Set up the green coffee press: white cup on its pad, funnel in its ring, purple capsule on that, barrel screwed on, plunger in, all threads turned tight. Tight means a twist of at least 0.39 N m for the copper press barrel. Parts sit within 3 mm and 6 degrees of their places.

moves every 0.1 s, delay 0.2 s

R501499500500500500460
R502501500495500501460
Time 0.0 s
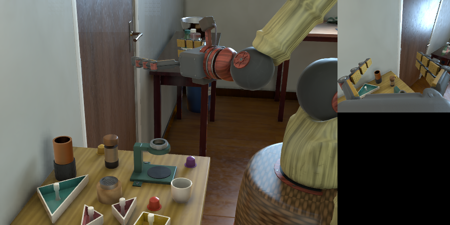C522 R495568506432510573573496568132e616488468

R503504501487500502460
R506508501477502502500
R508514501468505502460
R509516500463508503460
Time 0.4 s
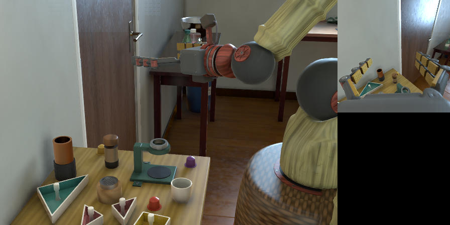C522 R496570506433518572573506568128e619488468

R509517499461512504460
R508517499461516504464
R507517499462519504500
R507517500464521504500e485482478
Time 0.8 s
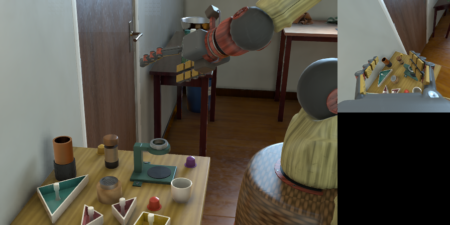C522 R500578506442556560581546536089e628484461

R508518500466523504500
R509517500467526504500e475483486
R509518500468529503500
R508517499470531503500
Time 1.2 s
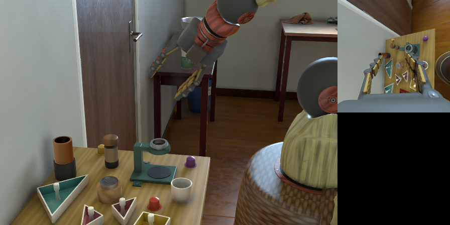C522 R503586506455579543580557479071e620476452

R509518499471532502500
R509517499472533502500
R509517499474534502500
R509517499475535502500
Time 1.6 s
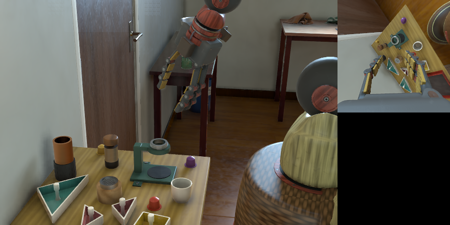C522 R506594505468592523553538424071e606470452

R509517500476537501500
R509517500478537500500
R508517500478537500500
R508517500479537500500
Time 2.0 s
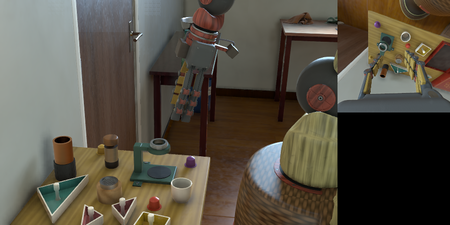C522 R510602505474596506502506400071e594468455

R508517500479537500500
R509518499479537499500
R508517500480538499500
R508517500480538499500
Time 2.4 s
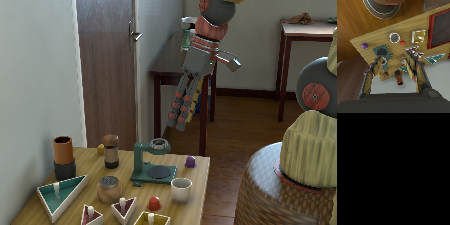C522 R513610505473596489449476418071e584468462

R508518500479537500500
R508518500478536500500
R507518500477536500500
R507519501477536500500
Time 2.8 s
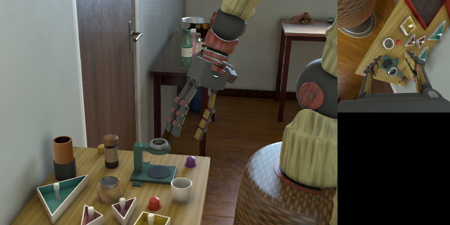C522 R516618504464590477415458469071e577470471

R508520501476535500500
R508519500474533500500
R508520500472532501500
R507521500471530502500
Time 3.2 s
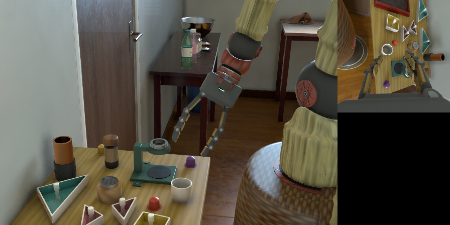C522 R518627504449580468415458532071e572476488

R507521500471527503500
R507519500472523503500
R507516499474519502500
R506513499479513502500
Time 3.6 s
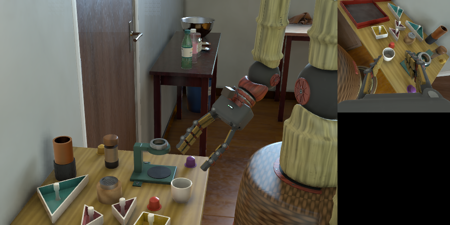C522 R521636505431561461439481577071e572490514

R504509499486508501500
R502505498492505500500
R501501497497502500500
hold
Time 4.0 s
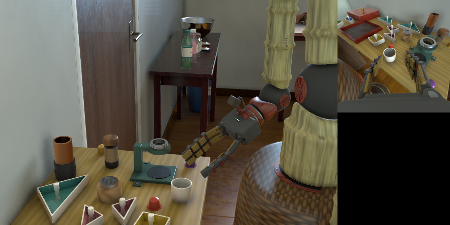C522 R522640505424550459452500588071e576501528

hold
hold
hold
hold
hold
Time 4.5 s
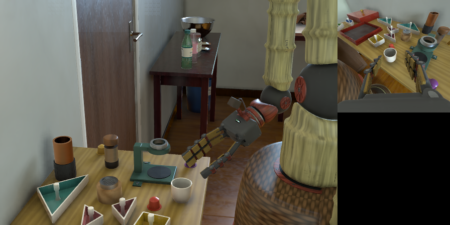C522 R522640504424550459452500588071e576501528

R501498498
R501497498
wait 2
R500499498
R499500498
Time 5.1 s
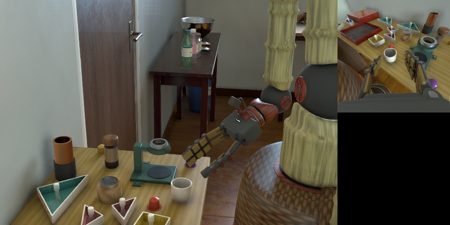C522 R523640504424550459452500588071e576501527

R495505493500497500500
R490510488500494500500
R486515485500493500500
R485516484500493500500
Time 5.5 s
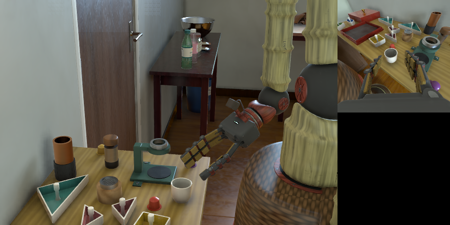C522 R520643502426550455448500586071e572504529

R487515485500494500500
R491512489501495500500
R494510492501496501500
R496507494
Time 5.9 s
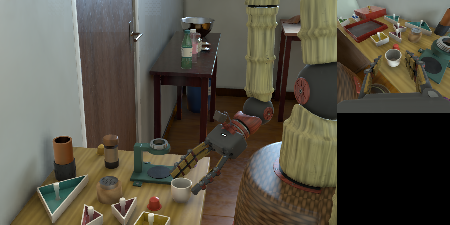C522 R515649497430550449441501581071e564509531

R498504497500499500500
hold
hold
hold
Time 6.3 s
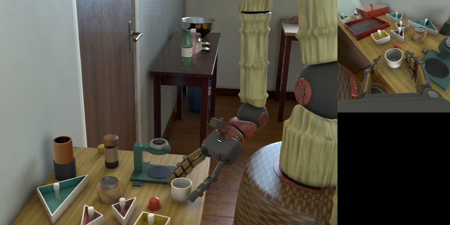C522 R513652495432550446438500579071e560513533

hold
R500498498500500500476
hold
R501499499
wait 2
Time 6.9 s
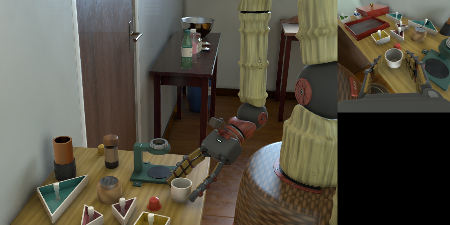C522 R513652495432550446438500579071e560513533

hold
hold
hold
hold
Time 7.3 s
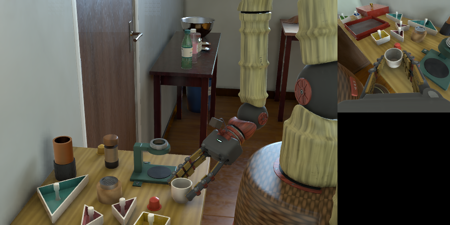C522 R513652495432550446438500579052e560513533

hold
hold
hold
R500488499
R500477500500502500500
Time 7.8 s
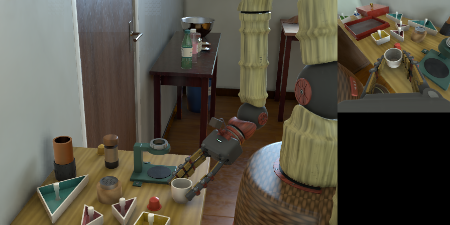C522 R513652495432550446438500579052e560513533

R501466507501506500500
R502461515501511500500
R503462523500515500500
R503468527500517500500
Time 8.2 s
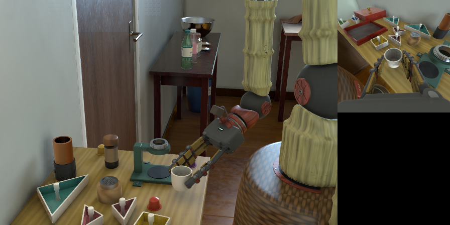C522 R513640499428551454446499584052e566500524

R503478532500518500500
R502489534500518500500
R502505532499518501500
R503517528500518501500
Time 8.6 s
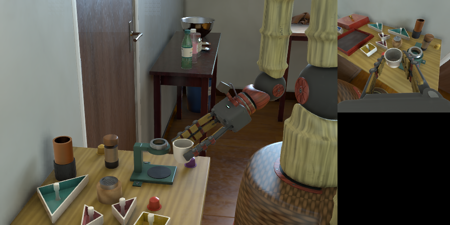C522 R514630512418552474470500595052e574491516

R503525520500516501500
R502528513500512500500
R502524506500508500500
R501516502501505500500
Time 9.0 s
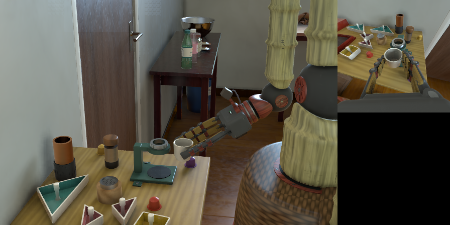C522 R515639521414550491490500599052e575498521

R501507500501503500500
hold
hold
hold
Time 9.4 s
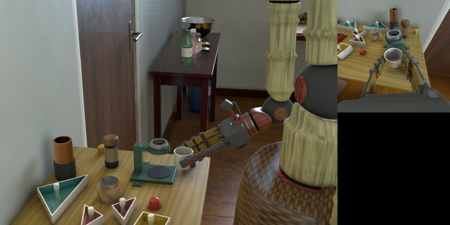C522 R515645523413550497497500600052e575506526

hold
R491501499500498500500
R482503499500496500500
R476504499500496500500
R476505499500496501500
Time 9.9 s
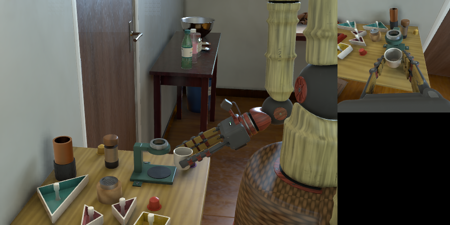C522 R513646523414550495495500600052e571507527

R478504499500496501500
R482502499500497500500
R486502499500498500500
R490502498500498500500
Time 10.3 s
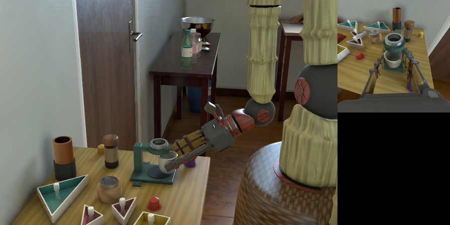C522 R502648523414550490488500599052e562509527

R495501499
hold
hold
hold
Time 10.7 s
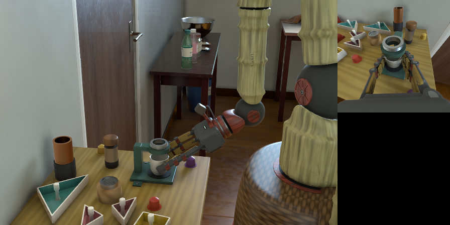C522 R499649523414550488486501599052e560510528

hold
R500499499501500500515
hold
hold
hold
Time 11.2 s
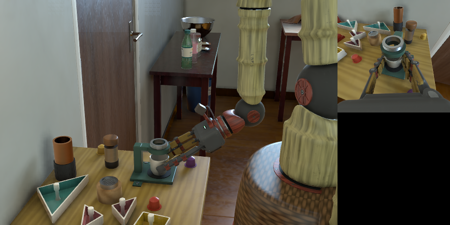C522 R499649523414550488486500599052e560510528

hold
hold
hold
hold
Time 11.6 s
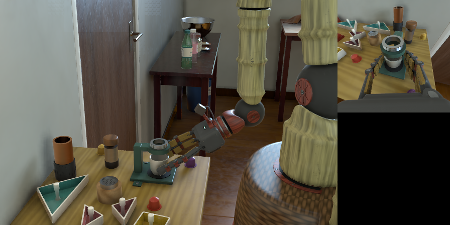C522 R499650523414550488486500599067e560510528

R509493500500501501500
R519487502500503500500
R528480503500506499500
R531474504500507498500
R524463503500507495500
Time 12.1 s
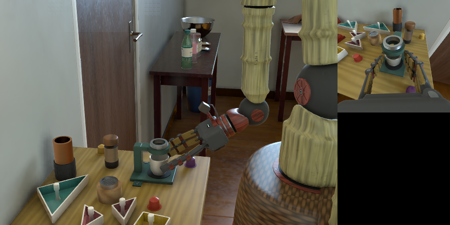C522 R502647524414550490488500599067e564508527

R512456500500505491500
R493456491501500487500
R477463482501494485500
R464475476502490484500
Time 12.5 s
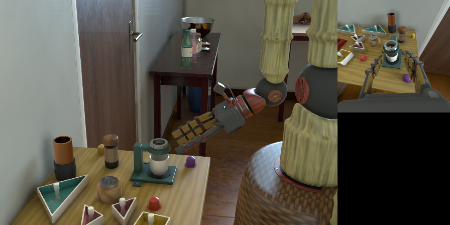C522 R512633525417556499499500600067e572490512

R459486473502488485500
R457493471502487486500
R457497471503487487500
R457499471504487488500
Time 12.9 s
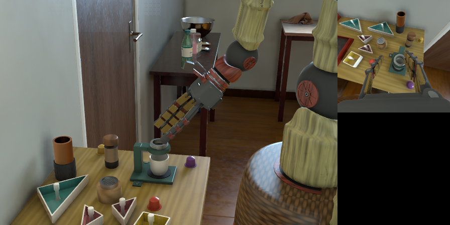C522 R499623516434574492487499599067e566474489

R458501471504487487500
R461507472504487486500
R465513476505489486500
R475520483505492488500
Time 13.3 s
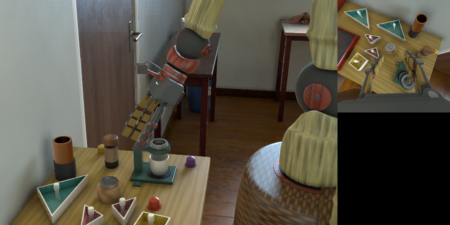C522 R478623503456588485465499594067e549471484

R486523490504494490500
R496520495503496493500
R501513499502498496500
R502506500
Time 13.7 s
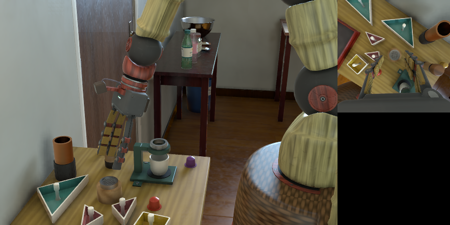C522 R467633497475596487454500589067e533475484

hold
hold
hold
hold
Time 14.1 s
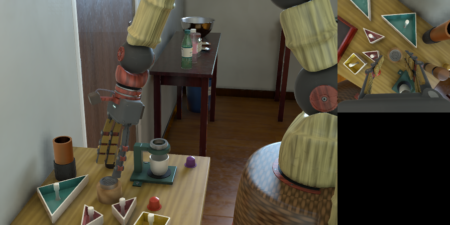C522 R467636496477597488453500588067e531476485

hold
R502498501
R503498502
hold
R502499501
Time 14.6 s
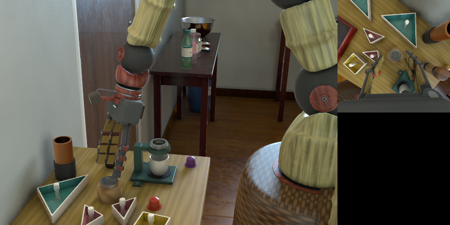C522 R468635497477597488453500588067e531476485

hold
hold
R501506502500501500495
R501513504
R500516503
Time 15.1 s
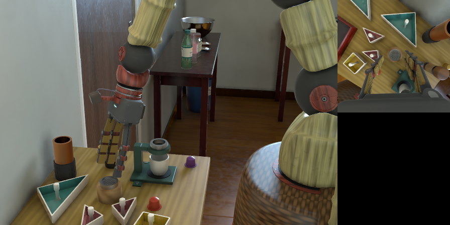C522 R468637497477597488454500589067e530477485

R498514501
R498511499
R500508498
R500504499
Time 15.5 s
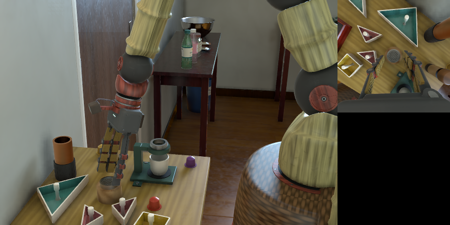C522 R467643498477597488454500589062e525481488

hold
hold
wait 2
R502499501500499500480
hold
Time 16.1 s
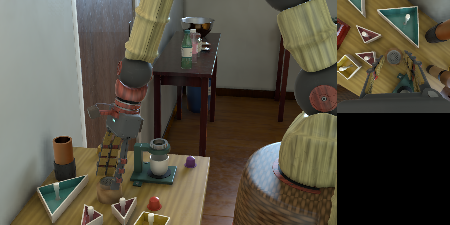C522 R466645497477597488454500589062e524482488

hold
hold
hold
hold
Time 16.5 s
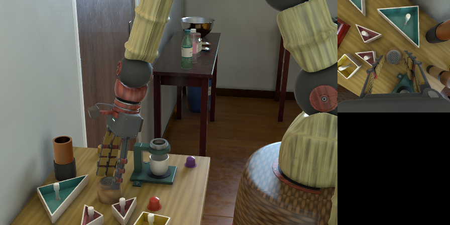C522 R467645498477597488453500588061e524482488

hold
hold
hold
hold
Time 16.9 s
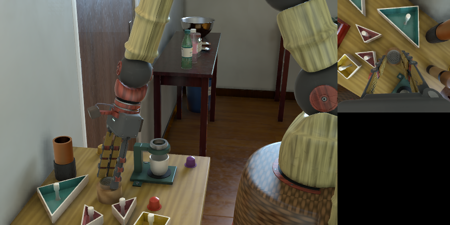C522 R467645497477597488453500588046e524482488

R501490500
R502480500
R504469502500501500500
R510464506500502500500
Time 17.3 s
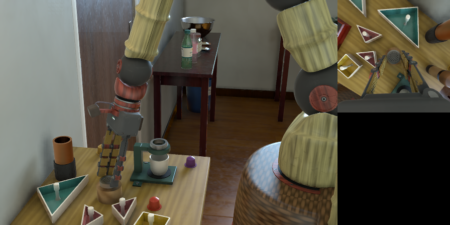C522 R466643497477597488453500588046e525482488

R520466515500505500500
R530473522499507500500
R534476526499508500500
R535476526500509500500
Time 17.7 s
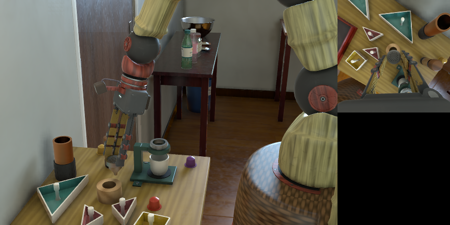C522 R474628503476596489459500591046e541471485

R534473525501510499500
R534473524500510499500
R534478525500510499500e530493492
R534487525500510499500e524498494
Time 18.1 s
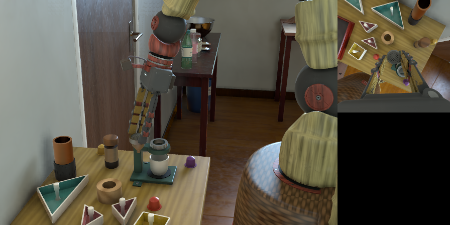C522 R488617513474596493473500596046e557465482

R531494523500509499500e516499497
R525498519501508499500e509499501
R516503512501505499500e501500503
R509506506501503500500e496502506
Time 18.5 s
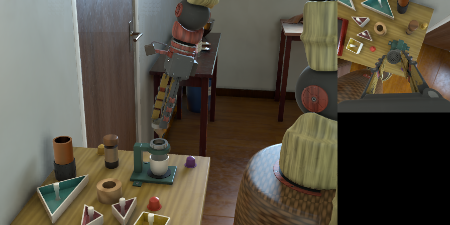C522 R500614522474596495484501599046e565465480

Re496502504
R502500501
R501498500500500500500
hold
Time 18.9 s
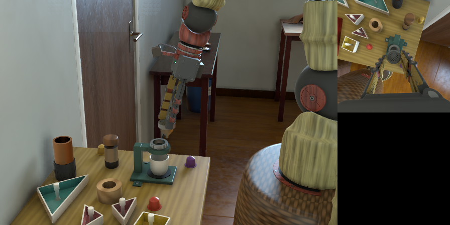C522 R503616524474597497488500599046e565465481

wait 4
R501498499
hold
hold
hold
R493503499500499500500
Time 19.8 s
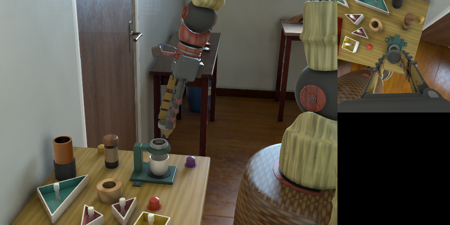C522 R503616524474597497488500599046e565465481

R486508498500498500500
R487514499500498500500
R492517499500498501500
R498517499
